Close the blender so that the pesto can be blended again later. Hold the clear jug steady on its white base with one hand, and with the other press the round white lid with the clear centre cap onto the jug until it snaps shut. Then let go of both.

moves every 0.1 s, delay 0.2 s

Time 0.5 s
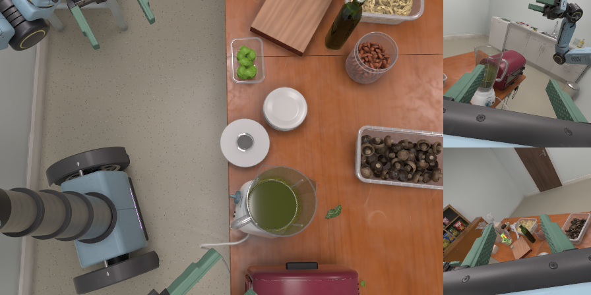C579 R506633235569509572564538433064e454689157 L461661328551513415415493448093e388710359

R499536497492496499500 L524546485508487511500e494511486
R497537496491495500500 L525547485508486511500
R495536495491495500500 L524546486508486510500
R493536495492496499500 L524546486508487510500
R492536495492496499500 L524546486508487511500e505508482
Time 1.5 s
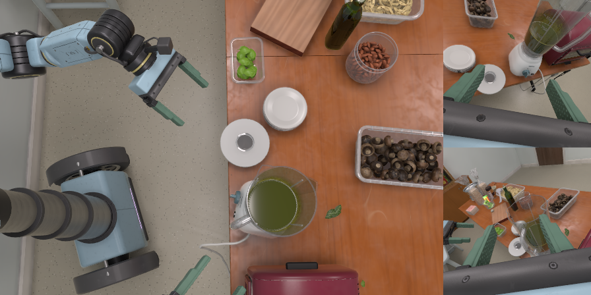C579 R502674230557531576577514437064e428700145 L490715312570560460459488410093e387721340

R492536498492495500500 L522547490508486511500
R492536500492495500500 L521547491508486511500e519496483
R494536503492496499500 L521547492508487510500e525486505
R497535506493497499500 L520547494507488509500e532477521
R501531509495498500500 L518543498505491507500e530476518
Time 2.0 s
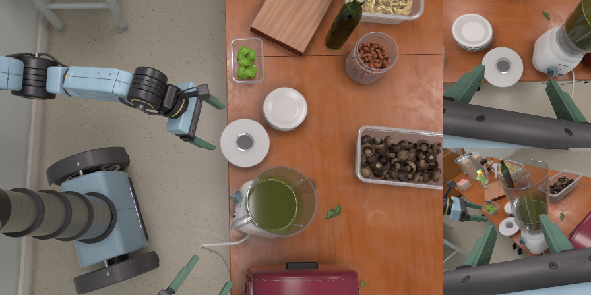C579 R497694230551542575582503443064e419702143 L502740306562577488485496401093e398718332

R504524510 L515537499e523482509
R504516508 L512527499500499501500e515488504
R502509506 L507516500e509493501
R502504503 L503508500e505496501
R501501501
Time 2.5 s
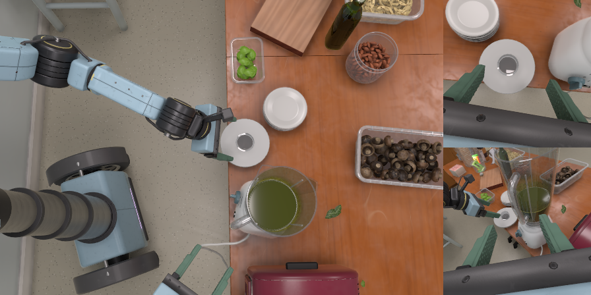C579 R499706235550545574583500444064e419705147 L510758305558581496494500400093e409710337

hold
hold
R501500502 L502502501
R507505512 L509511504e509493499
R514511523 L517521507e516489494
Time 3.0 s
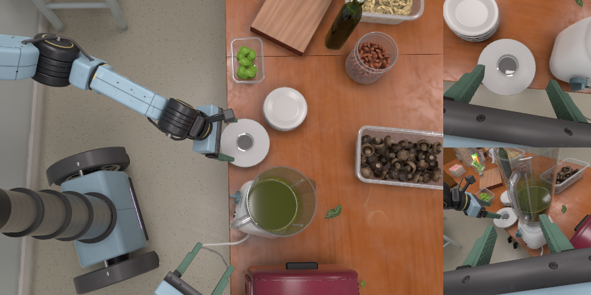C579 R499706235550545574583500444064e419706147 L510759305558581496494500400093e409709337

R520515529 L520530508e518490484
R521517531 L519535505e521488476
R518516528 L515532504e521486473
R513512521 L510523502e517488474
R508507513 L505514501e511492480
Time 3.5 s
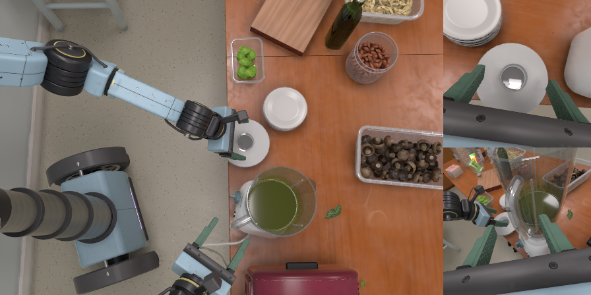C579 R508713249550545574583500444064e427712159 L519773308558581496493500400093e418704330

R503503505 L502506500e505496490
Le501499498
L499500500501499500500
R500500500500500500495 L499500501500499500495
L500501500500500500500
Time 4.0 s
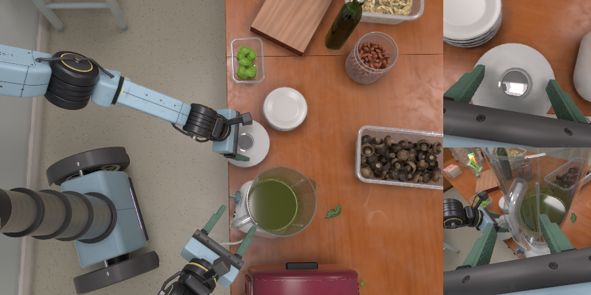C579 R511715254550545574583500444064e431715165 L521778308558581496494500400093e423701322

R500500500500499500495 L500500500500500500495
hold
R500500500500500500495 L500501501500500500495
R500500500 L500500500
R500500500499500500495 L500499499500500500495
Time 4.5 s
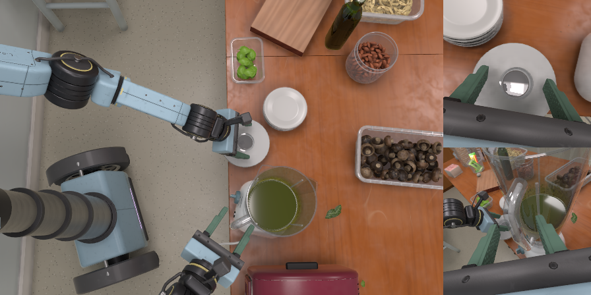C579 R511715254549545574583500445049e431714165 L521779309558581496494500400078e423701323

hold
R500500500500500500495 L500500500500500500495
hold
R500500500500500500495 L500500500500500500495
hold
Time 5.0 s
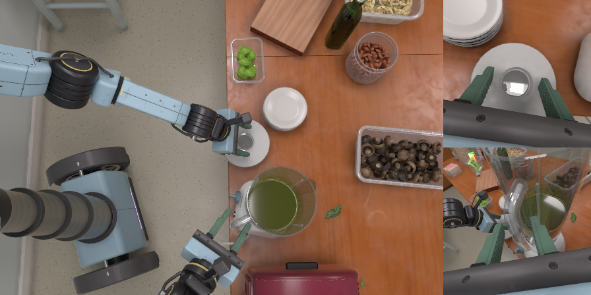C579 R511715254549546574583500444039e431714165 L521779309558581497494500400068e423701323

R500500500500500500495 L500500500500500500495
hold
R500500500500500500495 L500500500500500500495
hold
R500500500500500500495 L500500500500500500495
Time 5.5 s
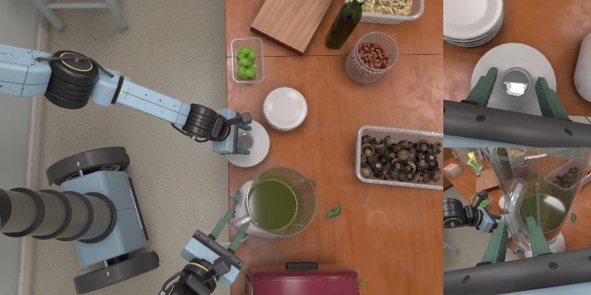C579 R511715254550546574583500444024e431714165 L521779309558581496494500400053e423701323

hold
R500500500500500500495 L500500500500500500495
hold
R500500500500500500495 L500500500500500500495
hold
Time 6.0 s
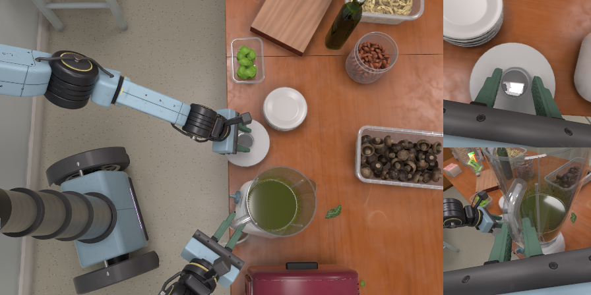C579 R511715254550546574583500444016e431714165 L521779309558581497494500400045e423701323

L500500500500500500495
hold
hold
L500494500500501500500
L500486501
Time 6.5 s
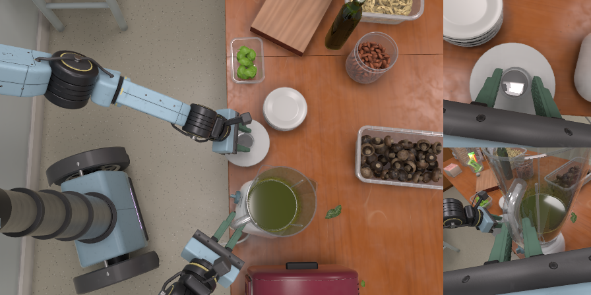C579 R511715254549546574583500444016e431714165 L521779309558581497494500400044e423701323

L499473504500502500500
L498461505500504500500
L499452505500505500500
L499448505500505500500
L499446504500505500500
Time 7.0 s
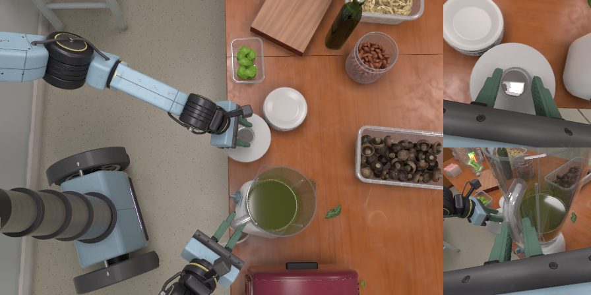C579 R511715254549545574583500444016e431714165 L520762310558581494489500401044e419701337

L500446503499505500500
L501446503499505501500
L501445502500505501500
L501445500500505500500
L501446498500504500500
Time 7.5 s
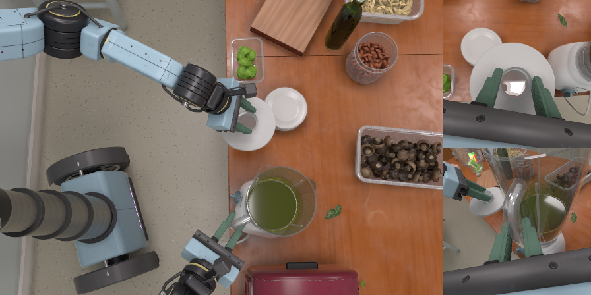C579 R511715254549545574583500444016e431714165 L520731312557581488480500402044e420692349

L502446496500504500500
L502447495500505500500
L503447492500505500500
L504448487500505500500
L505449481500505500500
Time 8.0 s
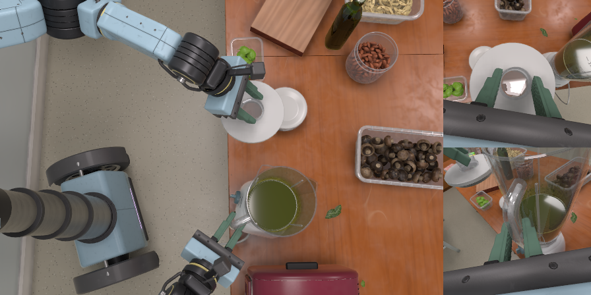C579 R511715254549545574583500444016e431714165 L520705310556581484472500404044e425682352

L506453476500504500500
L508460468500504500500
L510468460500505500500
L511480453500505499500
L511492450500504499500
